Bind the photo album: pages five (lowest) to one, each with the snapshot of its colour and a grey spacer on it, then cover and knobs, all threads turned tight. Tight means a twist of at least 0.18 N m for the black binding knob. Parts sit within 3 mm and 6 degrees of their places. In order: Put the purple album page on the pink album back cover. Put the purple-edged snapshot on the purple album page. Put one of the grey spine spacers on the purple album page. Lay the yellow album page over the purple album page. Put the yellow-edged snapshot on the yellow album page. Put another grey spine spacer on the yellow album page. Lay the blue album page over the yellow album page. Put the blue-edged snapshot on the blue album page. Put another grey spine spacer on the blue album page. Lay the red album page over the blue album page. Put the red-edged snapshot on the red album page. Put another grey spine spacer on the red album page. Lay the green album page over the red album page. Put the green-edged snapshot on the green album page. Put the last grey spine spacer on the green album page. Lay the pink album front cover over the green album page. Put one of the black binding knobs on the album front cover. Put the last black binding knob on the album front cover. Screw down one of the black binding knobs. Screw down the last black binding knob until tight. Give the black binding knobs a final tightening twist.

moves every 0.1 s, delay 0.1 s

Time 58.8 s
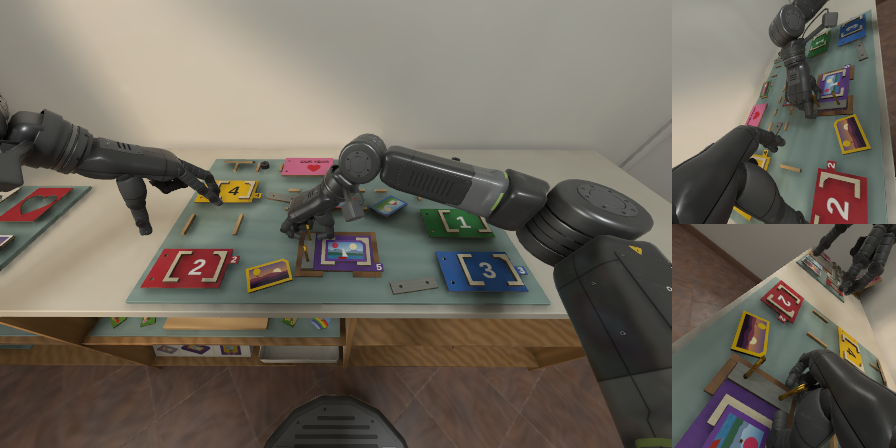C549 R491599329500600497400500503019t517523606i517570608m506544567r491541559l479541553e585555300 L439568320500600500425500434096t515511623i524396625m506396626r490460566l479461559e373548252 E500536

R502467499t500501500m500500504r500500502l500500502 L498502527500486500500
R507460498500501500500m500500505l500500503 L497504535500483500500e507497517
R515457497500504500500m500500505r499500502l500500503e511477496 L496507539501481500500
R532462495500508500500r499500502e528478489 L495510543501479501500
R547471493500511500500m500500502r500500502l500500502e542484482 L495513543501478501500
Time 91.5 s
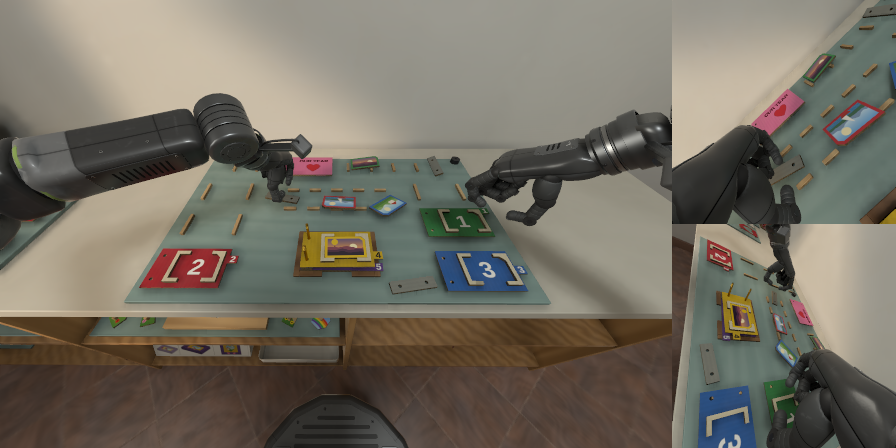C549 R572568317500600500424500565018t517524606i517570608m506544574r490540566l479539559e638545247 L474587355501600499481499402016t517475606i517433607m506457573r490460565l478461559e401540288 E500536

L473513524501504500500
L480509517501503500500
L488505510
L494501504
hold
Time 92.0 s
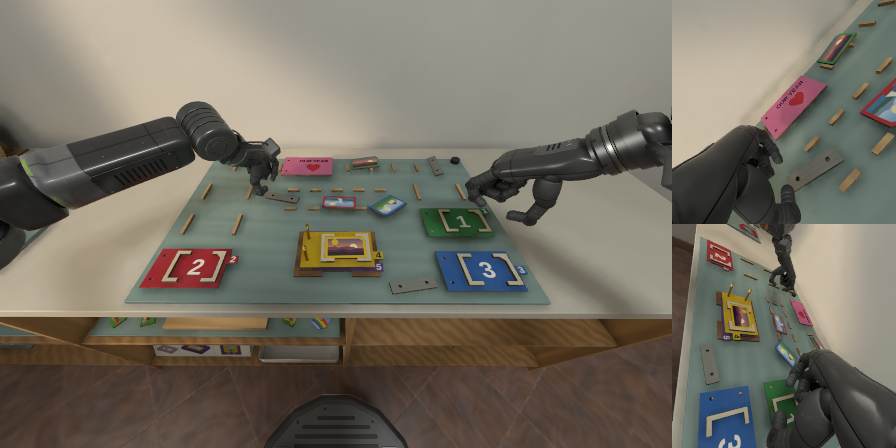C549 R572568317500600500424500565018t517524606i517570608m506544574r490540566l479539559e638545247 L461594367500600500475500403016t517475607i517431608m506457574r490460566l478461560e399545287 E500536

L500499499
hold
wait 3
L501499499
hold
hold
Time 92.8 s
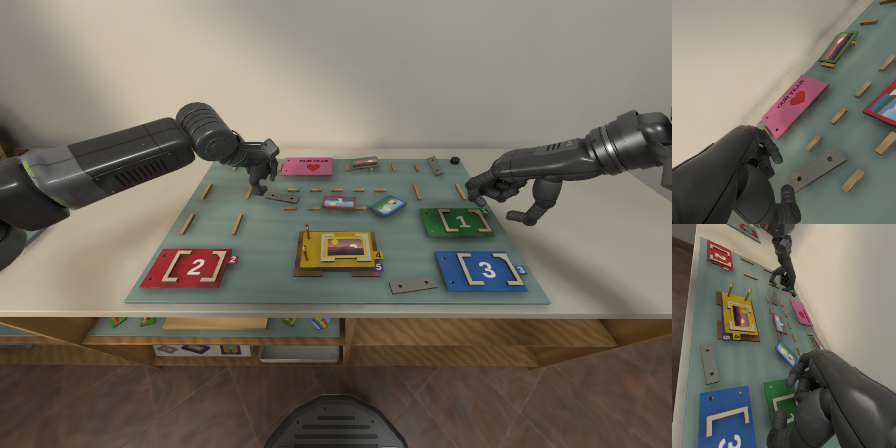C549 R572568317500600500424500565018t517524606i517570608m506544574r490540566l479539559e638545247 L462594367500600500475500403016t517475607i517431608m506457574r490460566l478461560e399545287 E500536

hold
L499506499
L499513499
L499519499e501505501
L499518499
L499515499
